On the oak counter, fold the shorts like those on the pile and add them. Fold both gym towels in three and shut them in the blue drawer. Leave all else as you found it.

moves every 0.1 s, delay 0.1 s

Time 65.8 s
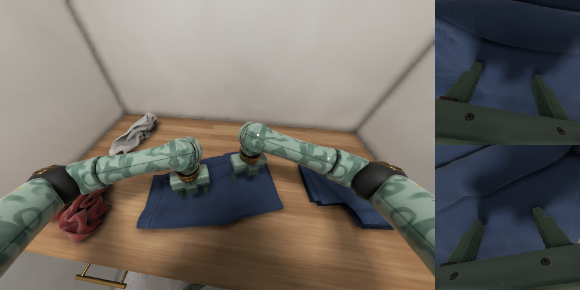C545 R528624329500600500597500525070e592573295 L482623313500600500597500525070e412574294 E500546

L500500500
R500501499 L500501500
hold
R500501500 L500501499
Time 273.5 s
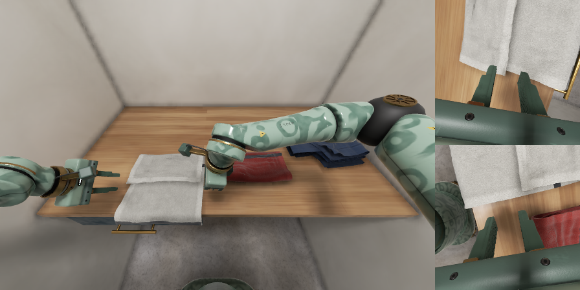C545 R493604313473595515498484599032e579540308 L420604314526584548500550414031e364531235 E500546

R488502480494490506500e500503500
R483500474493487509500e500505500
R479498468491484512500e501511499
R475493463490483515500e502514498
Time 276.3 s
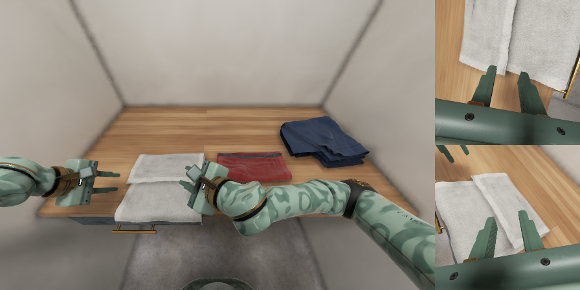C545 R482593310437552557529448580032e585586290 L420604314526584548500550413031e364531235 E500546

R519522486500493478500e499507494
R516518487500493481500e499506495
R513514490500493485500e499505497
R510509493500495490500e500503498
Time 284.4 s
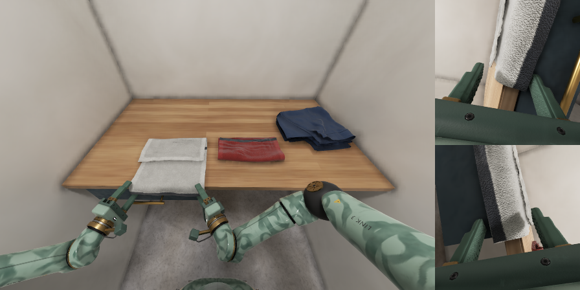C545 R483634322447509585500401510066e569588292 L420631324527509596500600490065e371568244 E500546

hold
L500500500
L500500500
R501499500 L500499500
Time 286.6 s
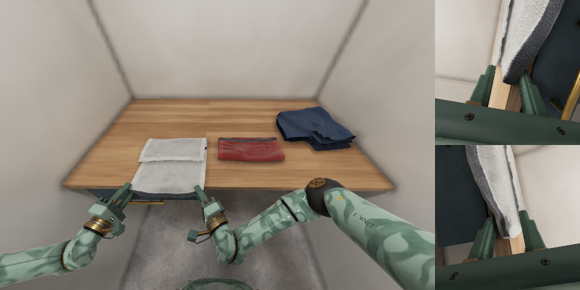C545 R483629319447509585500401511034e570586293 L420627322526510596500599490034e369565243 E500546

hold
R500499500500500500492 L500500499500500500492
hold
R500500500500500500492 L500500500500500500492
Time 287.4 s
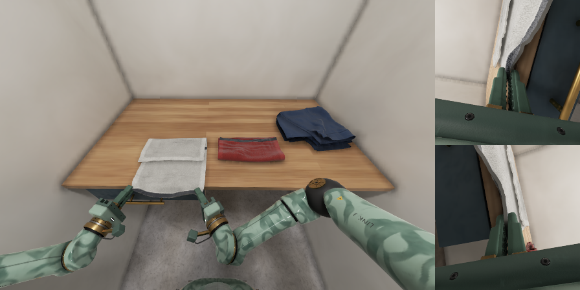C545 R483630319448509585500401511004e570587293 L420628322526510596500599490005e369565243 E500546

hold
hold
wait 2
L501499499499500500500
R501495500497499500500 L500496500496501500500
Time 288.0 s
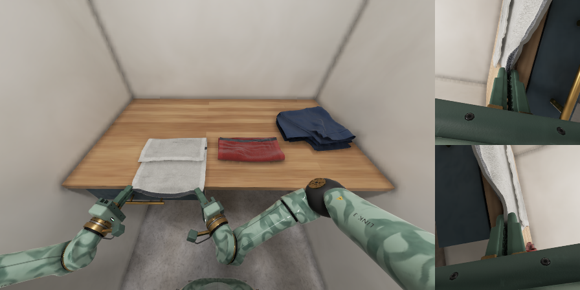C545 R483629319448509585500401511003e570586293 L420628322526510596500599489003e369565243 E500546

R501491502492499500500 L500491501492501500500
R501488504489500500500 L500488502489500500500
R500487505488500500500e506481512 L500487503488500500500
R500485507486500500500 L499486505486500500500
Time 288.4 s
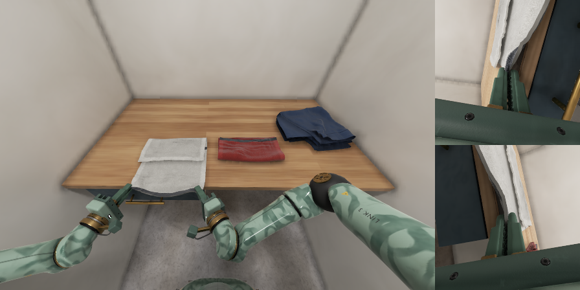C545 R483626321447519583500402522003e573581297 L420624323526522594499597478003e367557241 E500546

R500484509484500500500 L498484508484500500500
R500482511483500500500 L499482511482501500500
R500481513482500500500 L499481513482501500500
R500483513483499500500e506465513 L500483513483500500500
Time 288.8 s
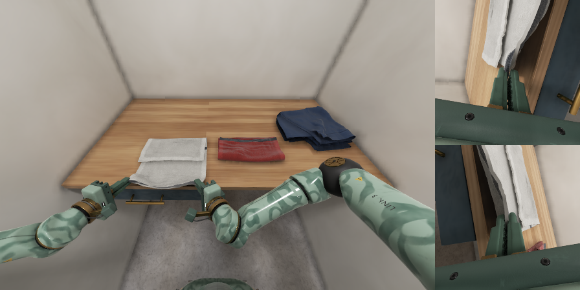C545 R483620324447535578500409541003e576573301 L419618326526540588499591459003e365549239 E500546

R500486512485499500500 L499486512485500500500
R500487511485500499500 L499488512485500500500
R500489511485500499500 L499490512485500500500
R500489512485500500500 L501491511485500500500
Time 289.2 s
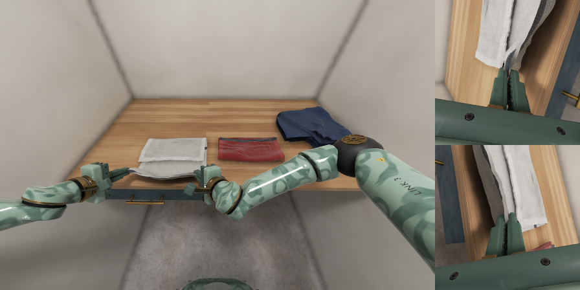C545 R483613330447553566500422563003e579556306 L418611333526561575500578437003e365545240 E500546

R500491512486500500500 L501492510486501500500
R500491511487500500500 L501493509486501500500
R500493509489500500500 L500494509488500499500
R501494508491500500500 L501495507490500499500
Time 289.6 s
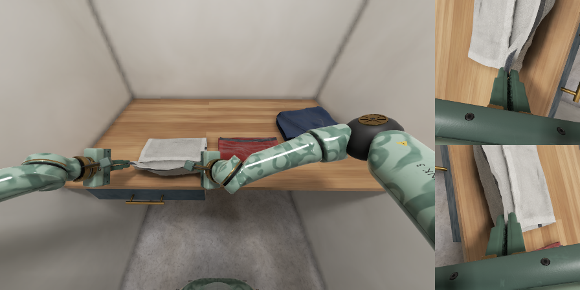C545 R483610335447565554500436577003e579546308 L418608337526574562499565424003e366546246 E500546

R500497505494500500500 L501497504494500500500
hold
hold
hold
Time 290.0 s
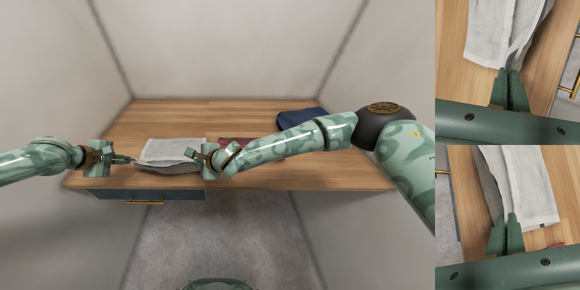C545 R483609337447569550500441581003e579543308 L418607339526578557499559419003e366547248 E500546

hold
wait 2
B504500500
B509500500
L500500500499500500500 B513500500
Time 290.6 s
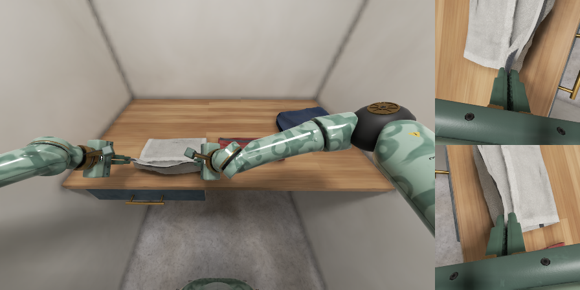C545 R483609337447569550500441581003e579543308 L418607339526578557499559419003e366547249 E500546

B517500499
B521500499
L501500500 B524500500
B525499500
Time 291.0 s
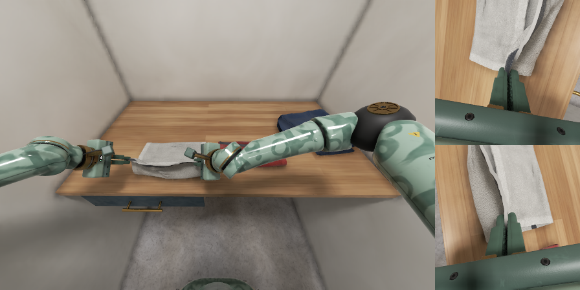C545 R483609337447569550500441581003e579543308 L418607339526578557499559419003e366547248 E500546

B525499499
R501499499 B524500499
L500499499 B523500500
B521500500
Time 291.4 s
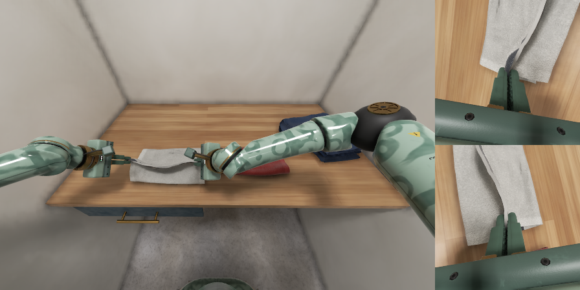C545 R483609337447569550500441581003e579543308 L418607339526578556499559419003e366547248 E500546

B517500500
B512500499
B507500499
hold
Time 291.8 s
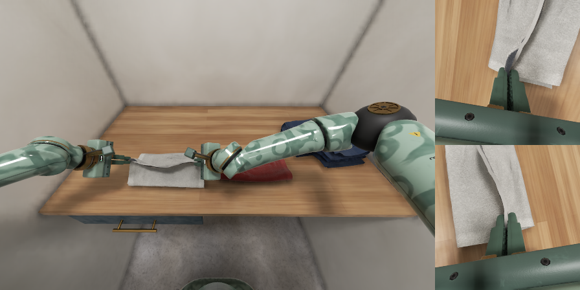C545 R483609337447569550500441581003e579543308 L418607339526578556499559419003e366547248 E500546

hold
hold
hold
R500501502496500500500 L499501501496500500500
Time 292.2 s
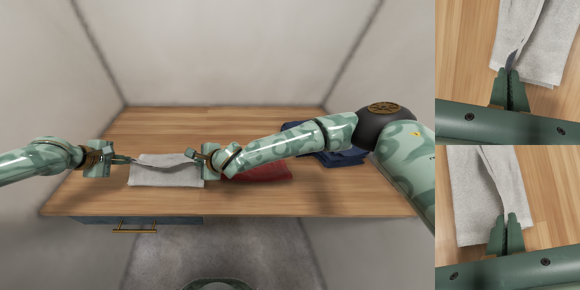C545 R483609337447569550500441581003e579543308 L418607339526578557499559419003e366547248 E500546

R499501503492500500500 L499501503492500500500
R499502505490500499500 L499502505490500500500
R499503505488500499500 L498503505489500500500
R499504507487500499500 L498505506487499500500
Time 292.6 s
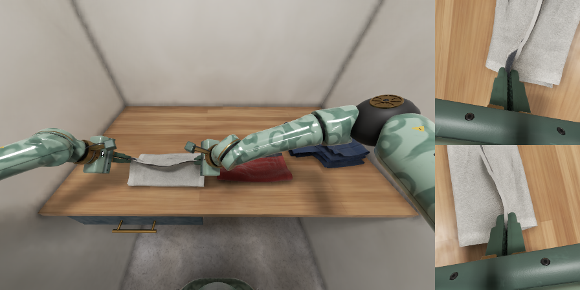C545 R482610339448575540499452588003e577538308 L418608341526585546499548412003e368548253 E500546

R500506508485500500500 L499506508485499500500
R500508510484500500500 L499507510484500500500
R500507513483501499500 L499508511483500500500
R499509515483501499500 L499511512483500500500
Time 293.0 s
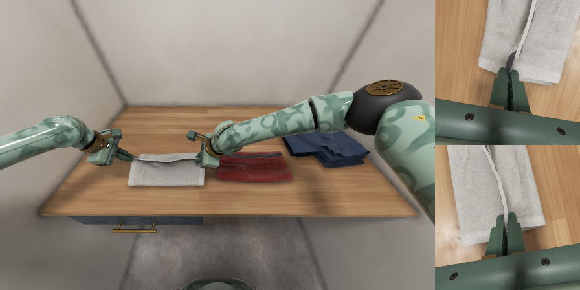C545 R482613344449583523500473596003e571533309 L417611345526593526500527404003e373551265 E500546

R498512514483500499500 L500513513483500501500
R500515514483500499500 L501514515483500501500
R500514514484500499500 L501514515485500500500
R500513513488500500500 L500513514488500500500
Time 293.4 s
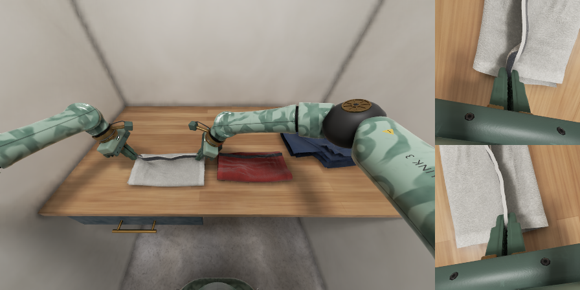C545 R482619350450587502499497600003e565546309 L417617351526596503500503400003e383554280 E500546

R499511513491500500500 L499512514491500501500
R500510513492501500500 L500511513492499501500
R500509512493501500500 L500509511494499500500
R500505507 L500505507496500500500
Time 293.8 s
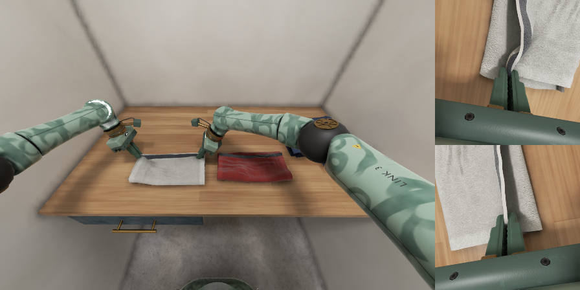C545 R482624355450586491500510600003e555554307 L417622356526596491500491400003e394556290 E500546

R500501502
hold
hold
hold
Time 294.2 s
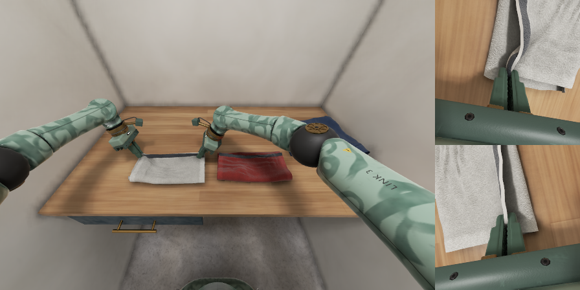C545 R482624356450586491500510599003e554555307 L417622357526596490500489401003e396556292 E500546

R501499504501500500533 L500501502501500500532
R502499507 L500501505502499500500
R501500505 L500500504502499500500
L500500501501500500500
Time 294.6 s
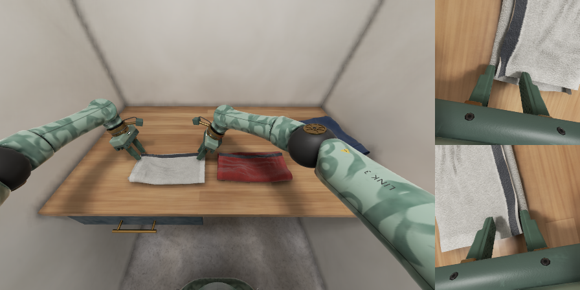C545 R482624358450586492500509600036e552556307 L417622359526596492501491400035e396557292 E500546

hold
L501499499
R501499500
hold
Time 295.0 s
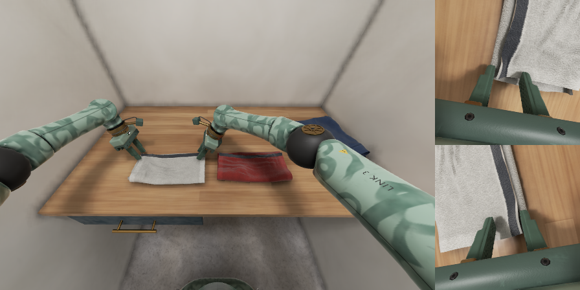C545 R482624358450586492500509600036e552556307 L417622359526596492501492400035e396557292 E500546

hold
hold
R500499505504500500500 L500499505504500500500
R499498510508499500500 L500499511507500500500
R499497513510499500500 L500498514509500501500
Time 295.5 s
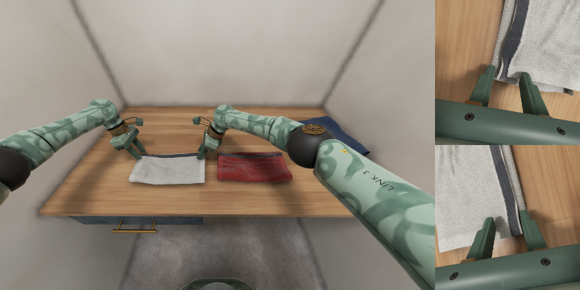C545 R482624359450587495500506600036e552555307 L417622360526596495500495400035e396557291 E500546

R500495514512500500500 L500496515511500501500
R501491514513501500500 L500491514512500500500
R500486511513500500500 L500486512513500500500
R500479505512500498500 L499479506512500500500e481490486
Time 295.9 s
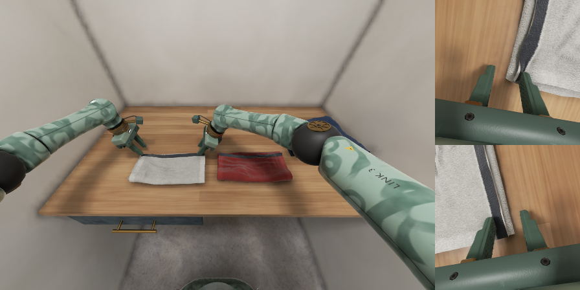C545 R482621365450586510500488599036e557552308 L417620366525596510500510401035e392556289 E500546

R500475498511501497500 L499474499511500500500
R500472494510501496500e512463503 L500472494510500500500
R501474491508501496500e507463501 L501473491509500500500
R500477489507501496500 L500476489507500500500
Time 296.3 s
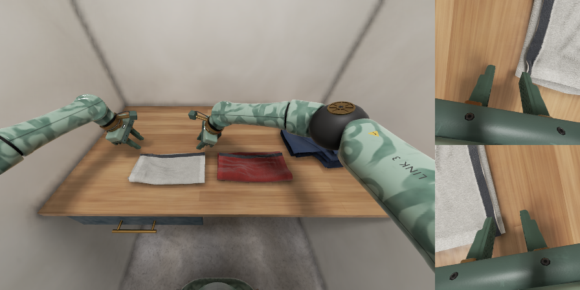C545 R482611365454586524499473596036e562538310 L417610366525593525500526403035e383551281 E500546

R500481487505501496500 L500480488506500499500
R501484486504501496500 L500483487505500499500
R501486485504501497500 L500486486504500500500
R501488486504501497500 L500488487503500500500
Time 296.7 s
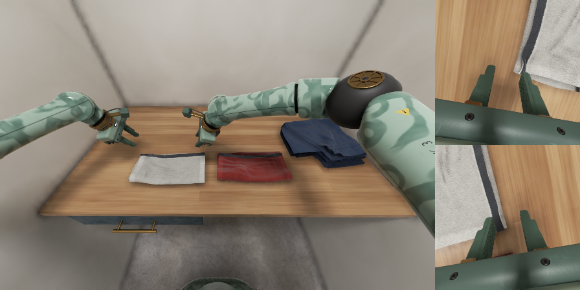C545 R482604361459586531499466594036e562529309 L417603362525591533500534406035e378550275 E500546

R501491488503501497500 L500490488503500500500
R500495492 L500494492
hold
hold
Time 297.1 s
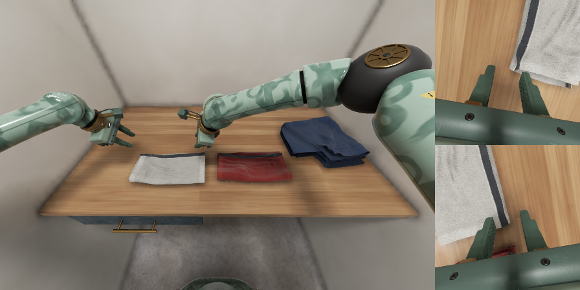C545 R482600356462586535500462592036e562521308 L417599357525590537501538407035e375548270 E500546

hold
hold
hold
R500499499
hold
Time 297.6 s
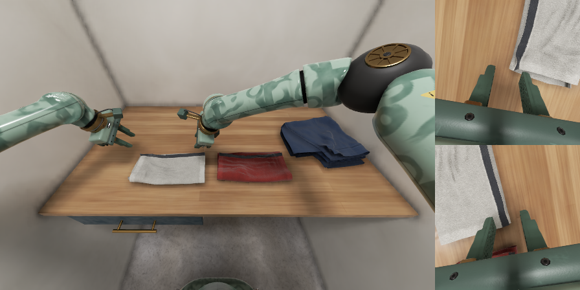C545 R482600356462586535499462593036e562521308 L417599357525590536500538407035e375548270 E500546

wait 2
R500499500 B496500500
B484499501
B468498501
B456498502
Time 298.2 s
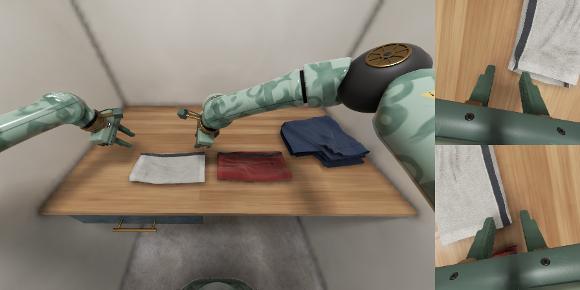C546 R482601355462586534499463593036e562521304 L417599357526590536500537407035e375548266 E500546

B451498502
B457498502
B470499501
hold
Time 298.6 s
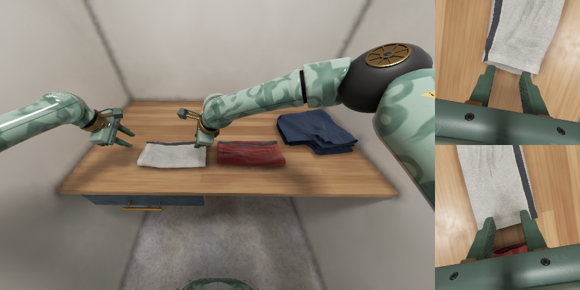C545 R482600356462586535499462592036e562521308 L417599357525589537500538407035e375548270 E500546

hold
hold
hold
hold
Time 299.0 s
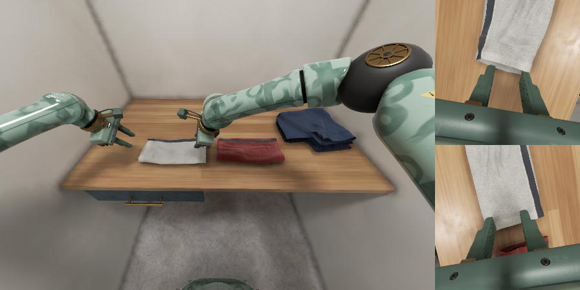C545 R482600356462586535499462593036e562521307 L417599357525590536500537407035e375548269 E500546

hold
R500500500
hold
hold
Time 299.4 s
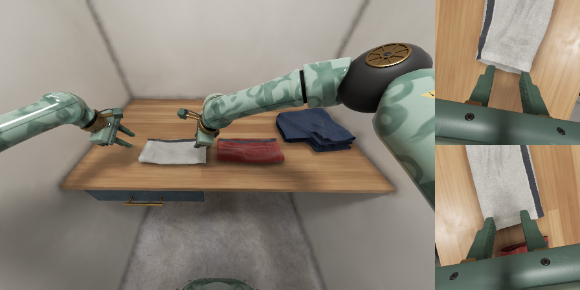C545 R482600356462586535499462593036e562521307 L417599357525590536500537407035e375548270 E500546

hold
L500500498501500500509
L501502490503500501500
L502504480507499502500
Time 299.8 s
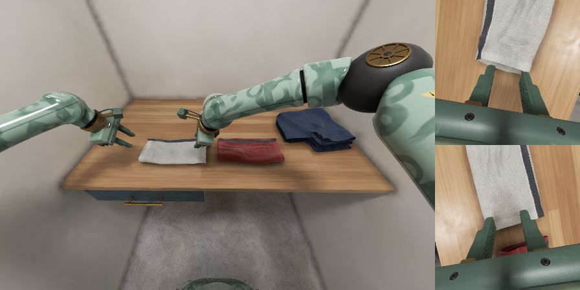C545 R482600356462586535499462593036e562521307 L417599356525589537500538408044e374548268 E500546

L502506473509499502500
L503508471510499502500
L503511469511499502500
L504513467512498502500
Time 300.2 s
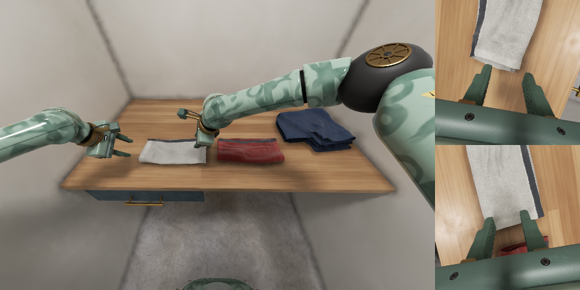C545 R482600356462586535499462593036e562521308 L418602346522584549500551414044e368547255 E500546

L504515465513498503500
L505518464515498503500
L505521464516498503500
L505524464516497503500
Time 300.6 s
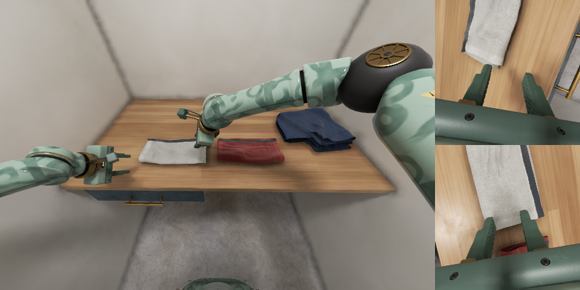C545 R482600356462586535499462593036e562521308 L420610331517573566501567425044e365546242 E500546

L505527465516497503500
L506530467516497503500
L506532471516496503500
L504532477517496503500
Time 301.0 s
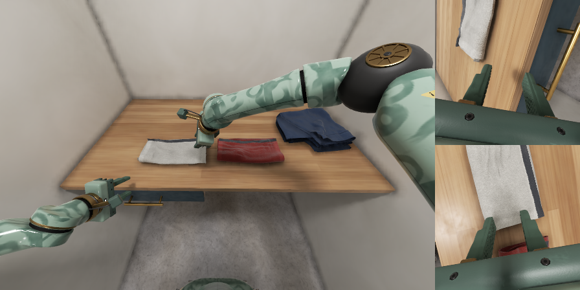C545 R482600356462586535499462593036e562521308 L422622316511558581500581442044e365552240 E500546

L503532483516496502500
L502532488514496502500
L502531491512496502500e514537508
L501530493510497501500e515534507
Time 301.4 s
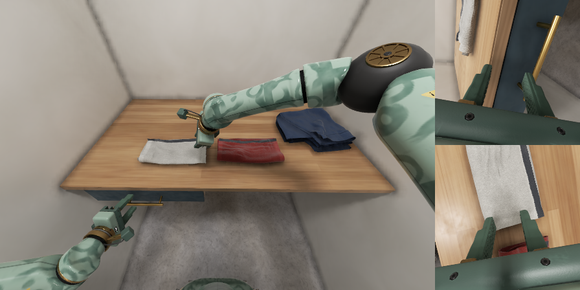C545 R482600356462586535499462593036e562521308 L423636310504539592500592461044e370568243 E500546

L501527496509497501500e516531504
L500526497508497501500e516530501
L500518498506498501500e512521501
hold
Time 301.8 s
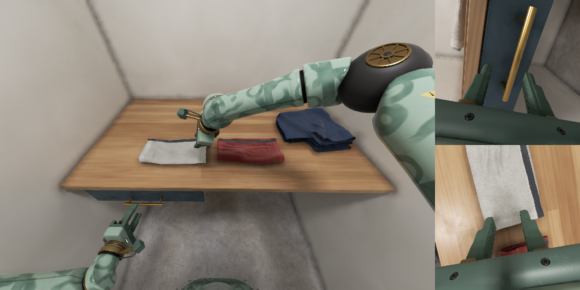C545 R482600356462586535499462593036e562521308 L424647308501527596500596473044e377580244 E500546

hold
hold
L500500501
L500501503
